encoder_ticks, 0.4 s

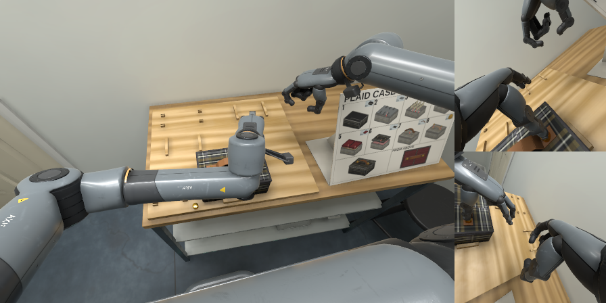R joints 15 92 -22 118 96 -45 -12, 527 -327 213, 0 0 -100, 76 65 0, 21, tips 17 20 108, 26 72 109, 6 44 74, -13 40 66. L joints 56 18 -84 102 1 -74 91, 488 -184 148, 26 -16 -95, -91 29 -30, 96, tips 18 13 122, 29 -106 123, 6 -107 124, -13 -40 67. Torso joints 708. Base. Head -13 55. Camera 119 -15 652, 56 -13 -82, -22 -98 0
2224,3099,1794,3391,3142,1532,1913,21,17,20,108,26,72,109,6,44,74,-13,40,66,2687,2247,1092,3211,2059,1204,3080,96,18,13,122,29,-106,123,6,-107,124,-13,-40,67,708,0,0,2048,1903,2674

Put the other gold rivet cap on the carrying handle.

2224,3098,1793,3392,3140,1533,1915,21,18,20,108,26,73,109,6,44,75,-13,40,66,2685,2282,1145,3315,2114,1095,3047,75,16,-2,123,28,-91,124,6,-91,124,-13,-40,66,708,0,0,2048,1904,2674
